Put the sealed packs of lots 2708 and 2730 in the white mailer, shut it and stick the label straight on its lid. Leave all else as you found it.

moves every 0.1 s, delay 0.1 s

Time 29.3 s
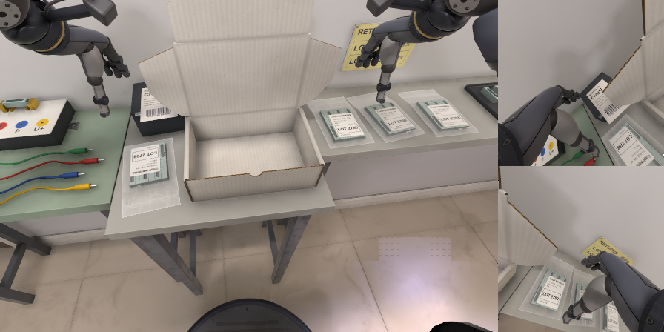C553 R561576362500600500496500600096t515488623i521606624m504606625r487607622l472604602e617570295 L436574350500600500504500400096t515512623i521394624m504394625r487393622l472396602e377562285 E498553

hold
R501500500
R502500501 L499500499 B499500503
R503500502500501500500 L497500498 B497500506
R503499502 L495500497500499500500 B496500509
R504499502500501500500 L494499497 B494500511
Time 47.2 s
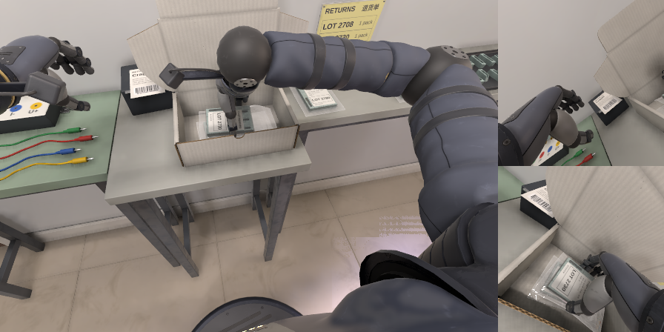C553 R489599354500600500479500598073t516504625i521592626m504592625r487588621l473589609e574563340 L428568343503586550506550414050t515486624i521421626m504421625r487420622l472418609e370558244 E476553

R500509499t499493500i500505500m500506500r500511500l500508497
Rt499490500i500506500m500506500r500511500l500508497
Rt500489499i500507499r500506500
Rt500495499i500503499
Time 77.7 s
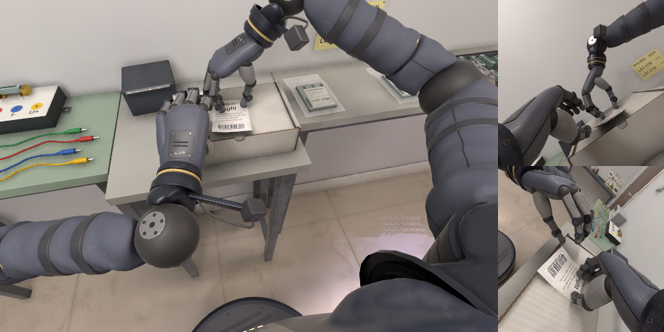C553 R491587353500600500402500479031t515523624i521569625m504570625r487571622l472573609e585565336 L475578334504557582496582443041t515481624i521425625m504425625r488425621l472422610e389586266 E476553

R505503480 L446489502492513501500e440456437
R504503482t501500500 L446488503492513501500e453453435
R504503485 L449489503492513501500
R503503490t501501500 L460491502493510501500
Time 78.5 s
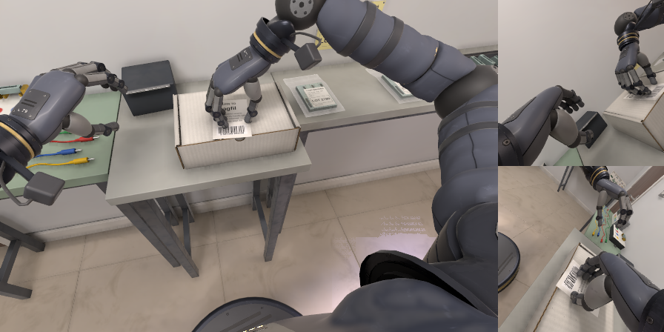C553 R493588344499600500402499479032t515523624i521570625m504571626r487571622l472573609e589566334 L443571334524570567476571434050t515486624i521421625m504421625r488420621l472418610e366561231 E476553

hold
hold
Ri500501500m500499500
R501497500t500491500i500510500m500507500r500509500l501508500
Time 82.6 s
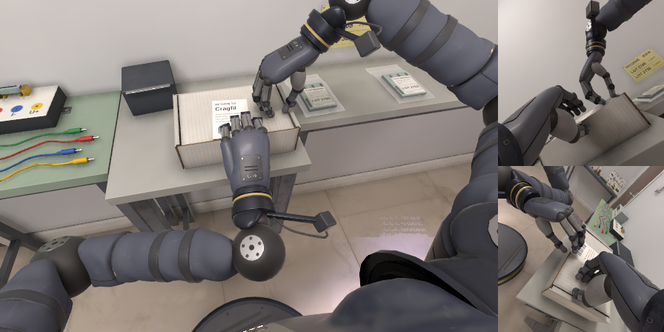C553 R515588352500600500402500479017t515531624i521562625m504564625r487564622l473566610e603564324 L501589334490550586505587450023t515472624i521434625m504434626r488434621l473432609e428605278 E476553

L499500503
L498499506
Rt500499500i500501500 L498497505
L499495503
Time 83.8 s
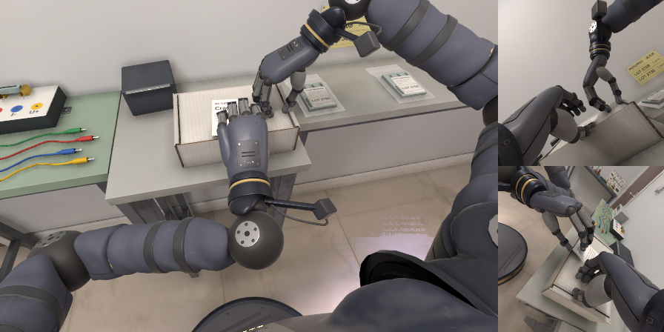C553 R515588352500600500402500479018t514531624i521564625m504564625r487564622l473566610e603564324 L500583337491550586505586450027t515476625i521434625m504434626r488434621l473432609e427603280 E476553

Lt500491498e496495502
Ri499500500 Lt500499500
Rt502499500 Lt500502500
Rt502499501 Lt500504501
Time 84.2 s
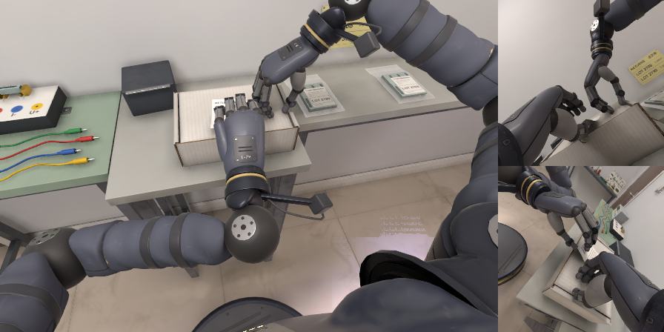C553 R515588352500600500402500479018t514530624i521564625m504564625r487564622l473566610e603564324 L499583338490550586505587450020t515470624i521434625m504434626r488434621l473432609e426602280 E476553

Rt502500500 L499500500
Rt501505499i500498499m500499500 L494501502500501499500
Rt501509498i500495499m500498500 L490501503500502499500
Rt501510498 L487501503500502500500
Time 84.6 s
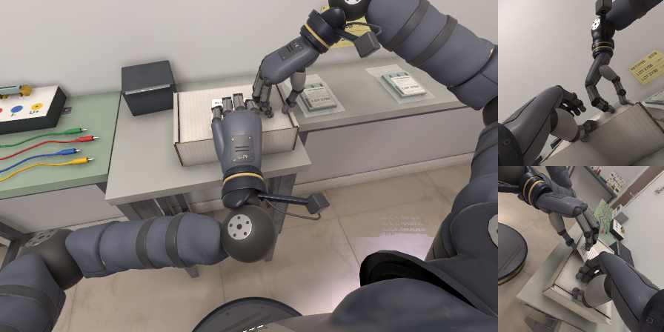C553 R515588352500600500402500479013t516534623i520562625m504563625r487564622l473566610e603564324 L497583338492550586505587450023t515472625i521434625m504434626r488434621l473432609e423602279 E476553

L487500502t500494500i500502501m500505500r500503500l500505500
Rt499493502i501504501m500501501 L488501501i500503501m500506500r500504500
L491501500t500493499i500504500r500504500l500505500
Rm500502501 L495500500t500494500i500506500m500506500r500504500l500506500
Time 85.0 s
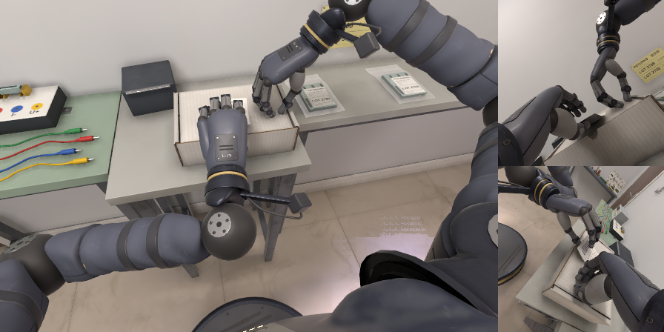C553 R515588352500600500402500479012t515535624i521562625m504562625r487564622l473566610e603564324 L492583339493550586504587450014t515467625i521437626m504439626r488437621l473436609e418602277 E476553

R501502500t500495501 L498500501t500495500i500506500m500506500r500504500l500506500
Rt500495501 Lt500496500i500505500m500506500r500504500l500506500
Rt500494501 Lt500495500i500507500m500506500r500504500l500506500
Lt500495500i500506500m500505500r500504500l500505500
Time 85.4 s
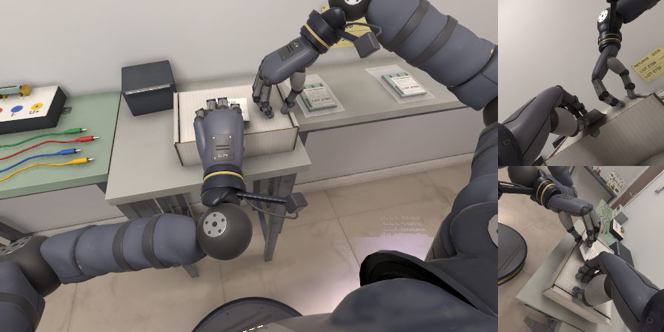C553 R515588352500600500402500479015t515533624i521563625m504563625r487564622l473566610e603564324 L491583339493550586504587450002t515461625i521444626m504446626r488442621l472444610e418602277 E476553

Rt499494501 L500500500t500495500i500506500r500504500
Ri499501501m500502501 Lt500495498i500503498m500503498r500509500l500505500
Rt499494501 Lt501491496i499504497m500503497
Lt501488495i499505497m500504497
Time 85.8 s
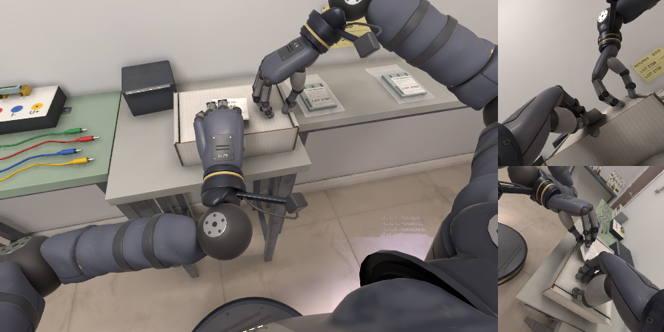C553 R515588352500600500402500479018t515530624i521563626m504563625r487564622l473566610e603564324 L491583339493550586504587450000t515460625i521447625m504447626r488450622l472449610e418602277 E476553

Ri500501500
Rt500501500 Lr500501500
Lm501505498
Rt501502500
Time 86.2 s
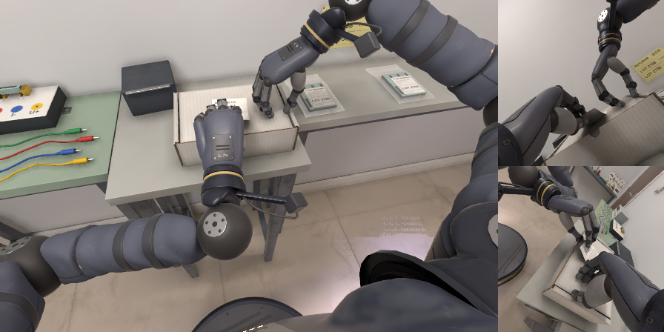C553 R515588352500600500402500479020t515528625i521563625m504563625r487564622l473566610e603564324 L491583339493550586504587450000t515458624i521447625m504447625r488452621l472450610e418602277 E476553

Rt500502500 L500497503
L499493507e500493505
Rt501503499 L499491509e500492506
L499491510e500493505
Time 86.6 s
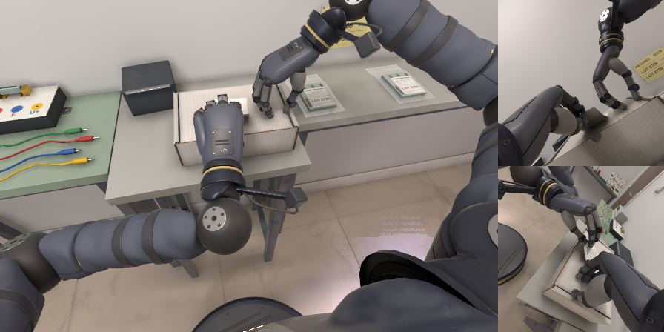C553 R515588352500600500402500479020t515528625i521563626m504564625r487564622l473566610e603564324 L491581341493550586504587450000t515458624i521447625m504447626r488452621l472450610e418600278 E476553

Rt501503499m501501501 L499493510e500494504
L499494509
L499494508
Rm500501501 L499494506
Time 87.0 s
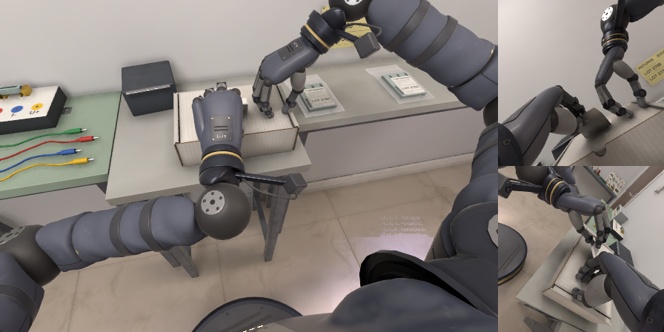C553 R515588352500600500402500479017t515531624i521563625m505563625r487564622l473566610e603564324 L491578345493550586504587450000t515458624i521447625m504447626r488452621l472450610e418598280 E476553

Ri501501500 L500496504
Rt500499500
hold
Rm499502501
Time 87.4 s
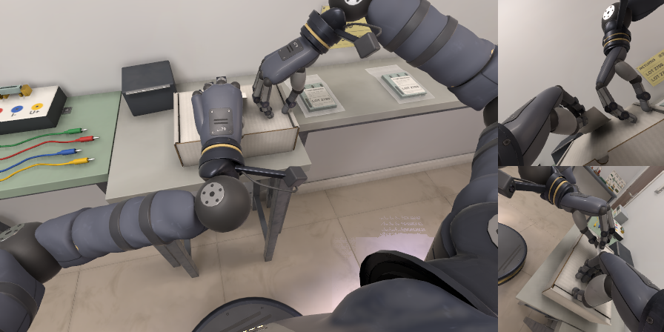C553 R515588352500600500402500479018t515531624i522564625m505563625r487564622l473566610e603564324 L491577346493550586504587450000t515458624i521447625m504448626r488452621l472450610e418597280 E476553

hold
Ri499500500 L500495502500499500500
Rt500497501i499502500m500504501r500502500l500502500 L500488504500498500500
R501497501t500492501i499508500m500510501r500507500l500507500 L501482508500497500500
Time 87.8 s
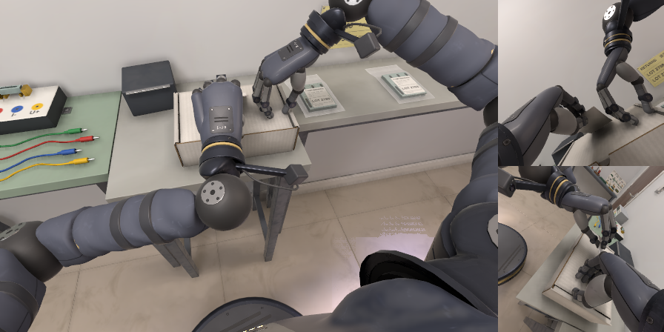C553 R515588352500600500402500479018t515530624i521564625m504563625r487565622l473566610e603564324 L491574346492550586505587450000t515458624i521447625m504448626r488452621l472450610e419596281 E476553

R503489501t499490501i500509500m500512501 L501480511500496500500
R505480507500502501500t500494500i500506500m500507500 L501484517500496500500e511487512
R509473514500504502500i500501500m500500499 L501489522500496500500e508483512
R512474523499507503500t500501499i500498500m500497499 L501494523500496500500e505479512
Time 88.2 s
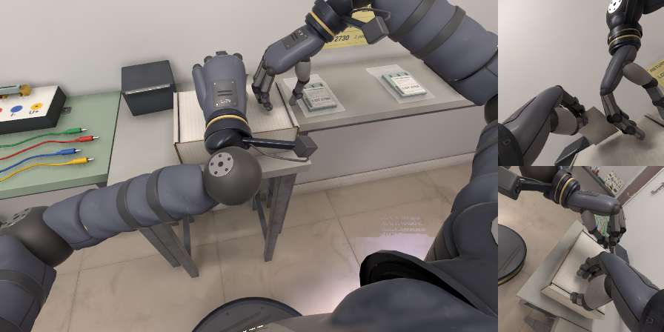C553 R517580355499600500402499482036t515522625i521572625m504573626r487571622l473573610e603562324 L491567353486550585508587451000t515458624i521447625m504448626r488452621l472450610e424591286 E476553

R514481530499510504500 L500497520500497500500e502477511
R512488527500509504500t500501500 L500500513500498500500e500484507
R508492520500506503500
R504495511500504501500
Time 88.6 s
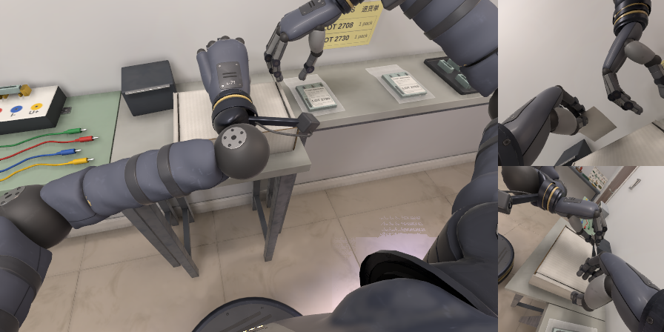C553 R522575366493600499400493494032t515523624i521570625m504571625r487571622l473573610e603561324 L491567359484550585510587451000t515458624i521447625m504448626r488452621l472450610e424584289 E476553

hold
hold
hold
hold
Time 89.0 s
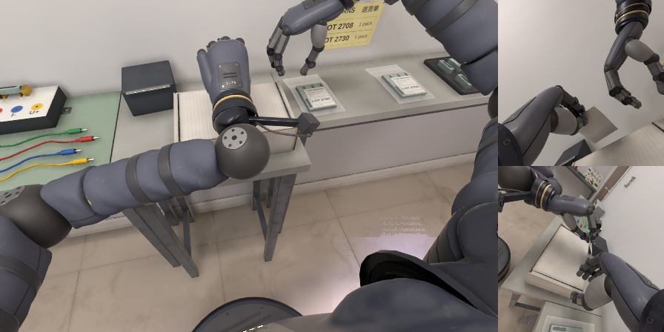C553 R522574367493600500400493495032t515523624i521570625m504571625r487571622l473573610e603561325 L491567359484550585509587451000t515458624i521447625m504448626r488452621l472450610e424584289 E476553

hold
hold
L500499499
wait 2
L500504494500502502500e494493501
L501508488499503504500e490493500
L501509486499503503500
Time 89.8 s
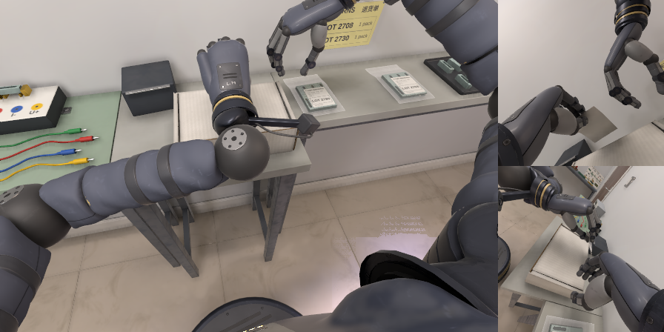C553 R522574367493600500400493495032t515523624i521570625m504571625r487571622l473573610e603561324 L491568357484550585507587451000t515458624i521447625m504448626r488452621l472450610e422582289 E476553

L503509487t500491497i500506498
L502512488500500501500
L502515488
L502516489
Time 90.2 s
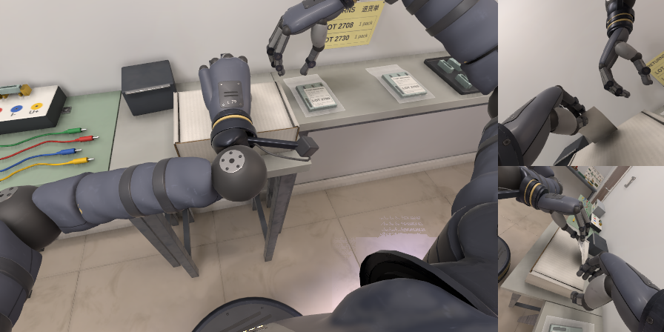C553 R522574367493600500400493495032t515523624i521570625m504571625r487571622l473573610e603561325 L492572352484550585504587450000t515458624i521447625m504448625r488452621l472450610e421586288 E476553

L502517489
L502517491e500508496
L501515493e500506497
L500510496e500504498
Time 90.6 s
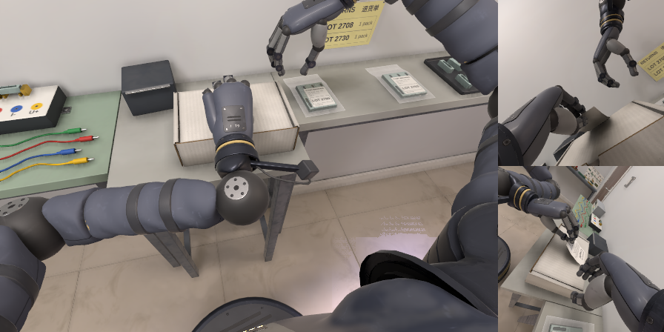C553 R522574367493600500400493495032t515523624i521570625m504571625r487571622l473573610e603561325 L493579348484550585504587450000t515458624i521447625m504448625r488452621l472450610e421589286 E476553

hold
hold
hold
R489502500500498500500
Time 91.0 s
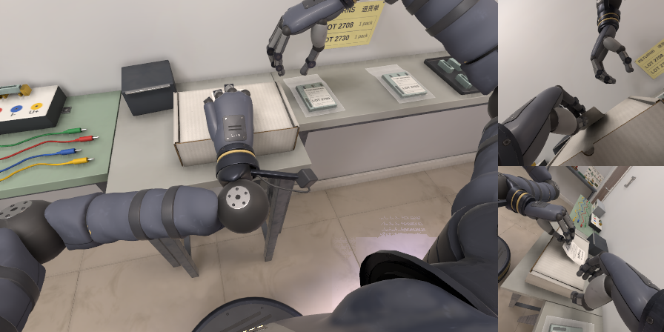C553 R522574367493600500400493495032t515523624i521570625m504571625r487571622l473573610e603561325 L493581347484550585504587450000t515458624i521447625m504448625r488452621l472450610e421590286 E476553

R477504500500497499500
R462507500500496497500e474502519
R452509501501494497500e465502523
R447510500501493497500e459501524
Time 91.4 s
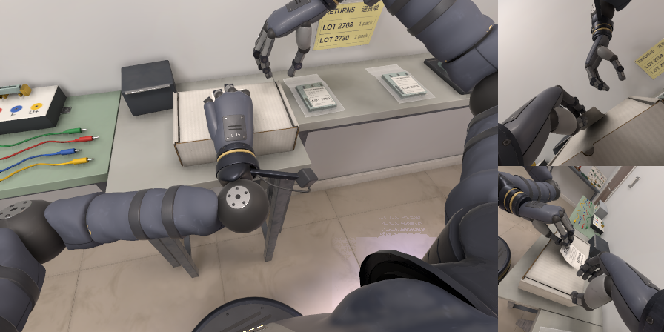C553 R510576367496600499401496490032t515523624i521570625m504571625r487571622l473573610e592562332 L493581347484550585504587450000t515458624i521447625m504448625r488452621l472450610e421590286 E476553

R449511500500494497500 L500500500
R460511500501496498500
R473511500501497499500
R486512499
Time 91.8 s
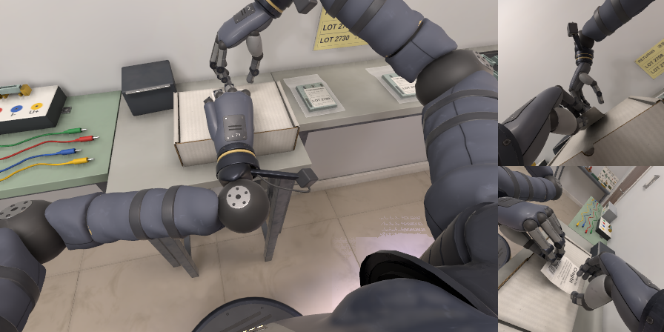C553 R492581367500600500402500482032t515523624i521570625m504571625r487571622l473573610e578563339 L493581347484550585504586450000t515458624i521447625m504448625r488452621l472450610e422590286 E476553

R495514498500499500500
R500514498
R501512499
R500507499
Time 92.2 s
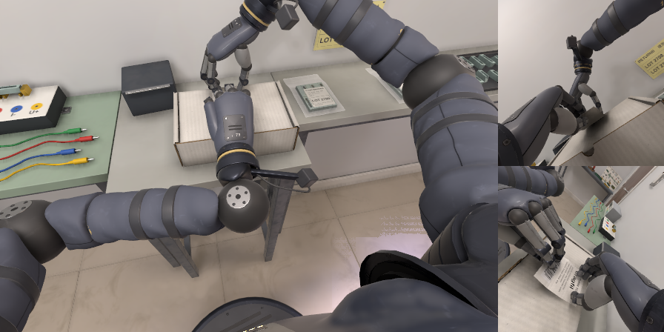C553 R489587366500600500402500481032t515523624i521570625m504571625r487571622l473573610e577565339 L493581347484550585504587450000t515458624i521447625m504448625r488452621l472450610e421590286 E476553

R500503499
hold
hold
Lt500495498i500503499m500502499
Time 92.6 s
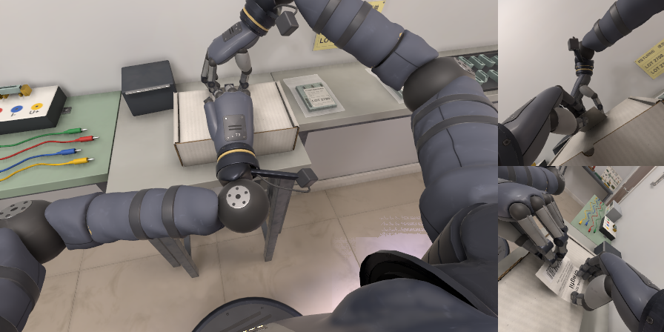C553 R489587366500600500402500481032t515523624i521570625m504571625r487571622l473573610e577565339 L493581347484550585504587450000t515458624i521447625m504448625r488452621l472450610e421590286 E476553

Lt500501500i500501500m500501500
Lt500502500i500498500m500498500r500498500l500498500
Lt500503500i500497500m500497500r500497500l500497500
Rm500499501 Lt500503500i500495500m500495500r500495500l500495500
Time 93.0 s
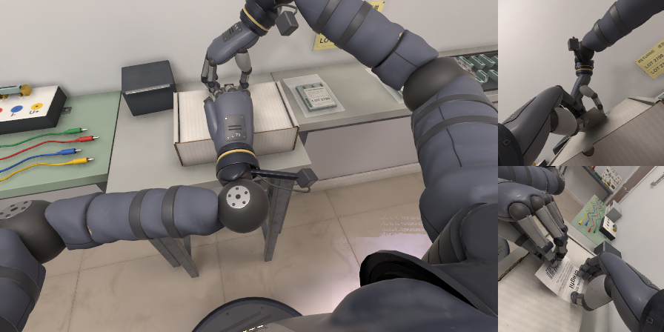C553 R489587366500600500402500481032t515523624i521570625m504571625r487571622l473573610e577565339 L493581347484550585504587450000t516461624i521446625m504446625r488451621l472449610e421590286 E476553

Lt500508500i500492500m500491500r500492500l500490500
Lt500516500i500488500m500487500r500482501l500482500
Lt499517499r500485500l500486500
Lt499514499r500488500l501492500
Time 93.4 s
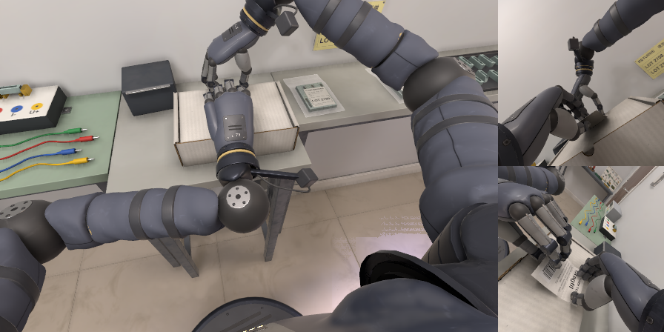C553 R489587366500600500402500481032t515523625i521570625m504570625r487571622l473573610e577565339 L493581347484550585504587450025t516474624i521434625m504434625r488436622l472433610e421590286 E476553

Rm501501500 Lt498509499l500496499
Rt501501499 Lr500498500
Lt498502500
Rt500501500 Lt498499500l500499500
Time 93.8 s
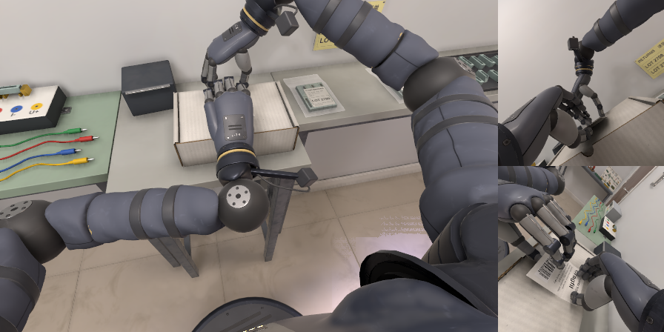C553 R489587366500600500402500481032t515523624i521570625m505570625r487571622l473573610e577565339 L493581347484550585504587450035t516482624i521432625m504432626r488431622l472429609e421590286 E476553

Rt500501500m500501501 Lt498497500
Lt498496500
Ri500501500 Lt498496501
Rm499501501 Lt498496501
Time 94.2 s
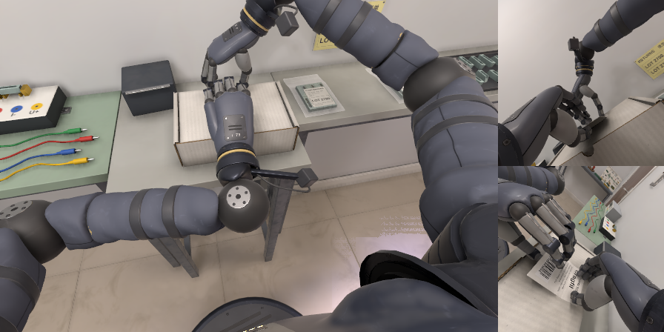C553 R489587366499600500402500481031t515524624i521570625m504570625r487571622l473573610e577565339 L493581347484550585504587450031t515478624i521432625m504432626r488431622l472429609e421590286 E476553

Rt499500501 Lt498496501
Lt498497500
hold
R501499500t500499500
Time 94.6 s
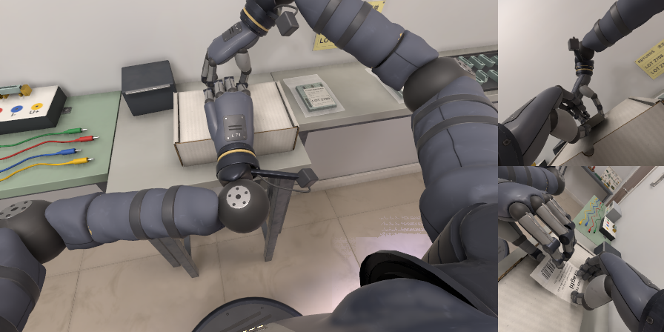C553 R489587366500600500402500481031t515524625i521571625m504570625r487571622l473573610e577565339 L493581347484550585504587450027t514474625i521432625m504432626r488431622l472429609e421590286 E476553

R501496498
R501493492 Lt501500500
R503493485 Lt502501500
R503498482m500500499
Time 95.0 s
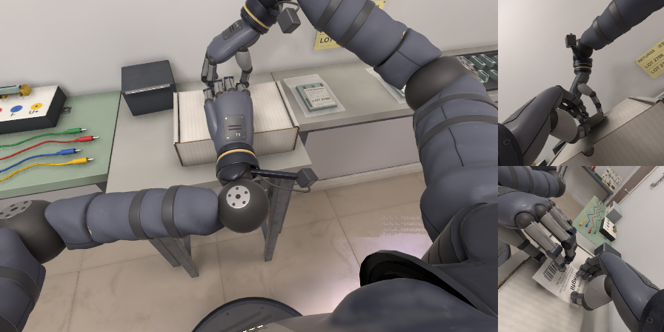C553 R490585363500600500402500481033t515523625i521571625m504571626r487571622l473573610e579565338 L493581347484550585504586450027t514474624i521432625m504432626r488431622l472429609e421590286 E476553

R503503484
R502507490
R501509495
R500507499
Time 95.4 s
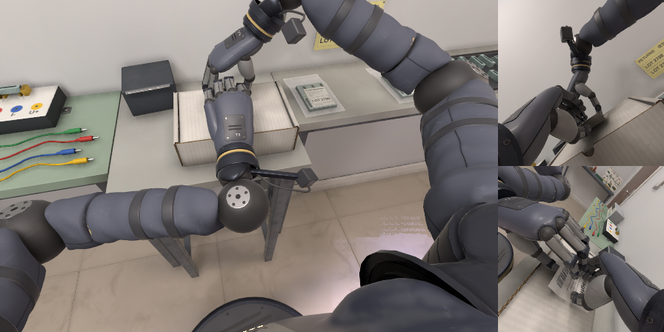C553 R491587358500600500402500481033t515523625i521571625m504571625r487571622l473573610e582566337 L493581347484550585504587450028t515475624i521432625m504432626r488431622l472429609e421590286 E476553

R500503500 L500500499
L501500497
L501500494
Rm501500500 L502500491
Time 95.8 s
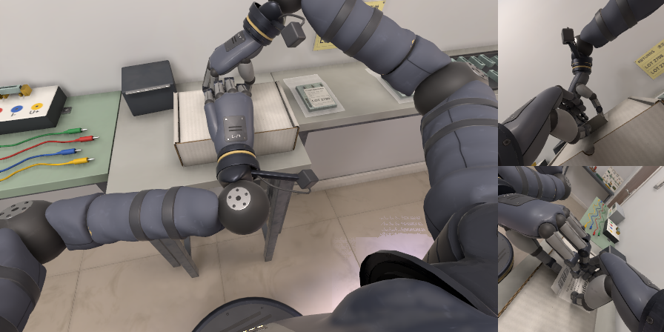C553 R491587358500600500402500481032t515523624i521571625m504571625r487571622l473573610e582566337 L494581346484550585504587450028t515475624i521432625m504432626r488431622l472429609e422590286 E476553

Rt501500500 L502500490
Rm501500501 L502500490
L501501492
Ri500499500 L501501495
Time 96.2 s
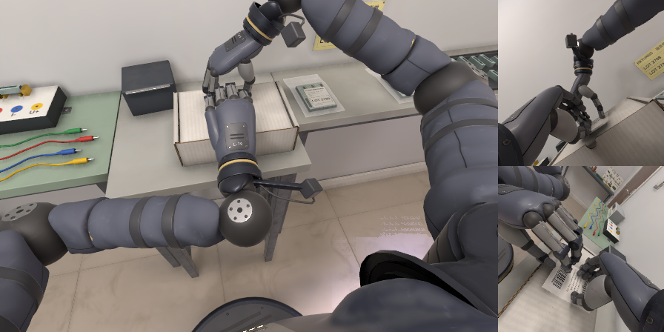C553 R490587358500600500402500481033t515523624i521571625m505570625r487571622l473573610e582566337 L494581341484550585504587450028t515475624i521432625m504432626r488431622l472429609e422591286 E476553

hold
Rt501501500m499500501
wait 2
Rm500501500
L500500501
hold
L500500501
Rm500501501
hold
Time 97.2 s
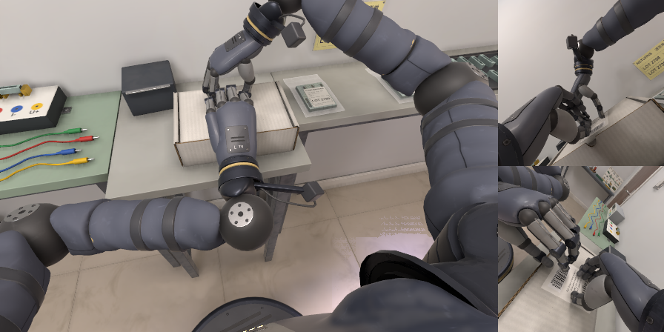C553 R491587358500600500402500481031t515524624i521570625m504570625r487571622l473573610e582566337 L495581341484550585504587450028t515475624i521432625m504432626r488431622l472429609e423592286 E476553

hold
L490497496498505498500e482496495
L479494492497510496500e463494487
L465492489496512496500e445489478
L455492489495513498500t500503500i500496500m500496500r500496500l500497500e433483467
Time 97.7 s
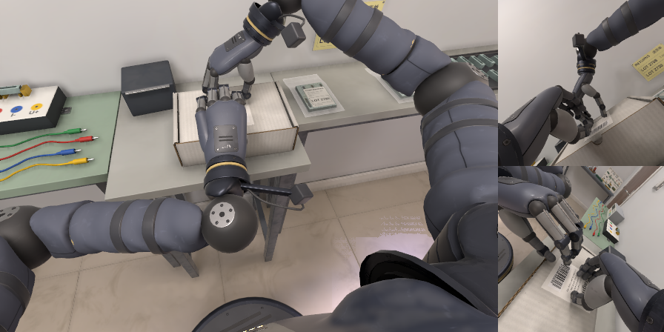C553 R490587358499600500402499481031t515524624i521570625m504570625r487571622l473573610e582566337 L489580339494553585502585447028t515475624i521432625m504432626r488431622l472429609e409589280 E476553

R501503498 L450492490495514499500t500511500i500488500m500489500r500489500l500489500e428477455
R501503496 L448491492494514500500e430471445
R501504494 L447491497493513501500e438464439
R502503494m500502500 L447490501492513502500e447460435
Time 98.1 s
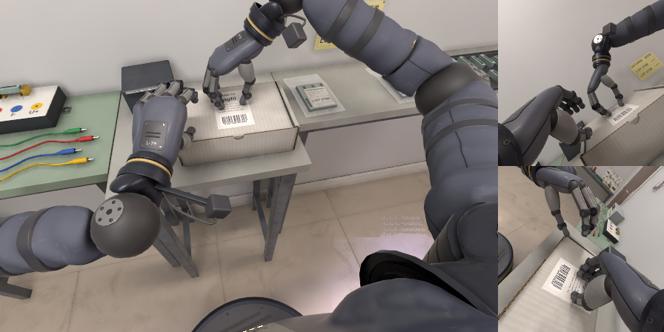C553 R491587357500600500402500481031t515524624i521570625m504570625r487571622l473573610e583566336 L468576335511560579491580441047t515484625i521422626m504422626r488421622l472419609e380577258 E476553

R502503494t501499500 L448490503492513502500e460459437
R502503495t501499500 L451490504492512501500e472461444
R501503497m500501501 L461491504494510501500e484469459
Rm500501501 L473493503496507500500e491477473
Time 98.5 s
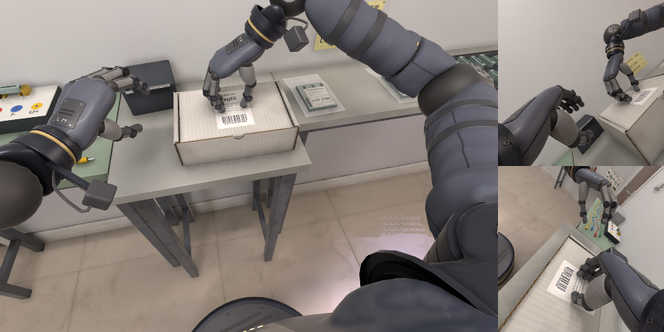C553 R491588355500600500402500481032t514524624i521570625m504571625r487571622l473573610e584566336 L447573336522569569478573435050t515486624i521420625m504421626r488420622l472418609e367561235 E476553

Ri500501500 L487497502498504500500
L496499501
Rm500501501
hold
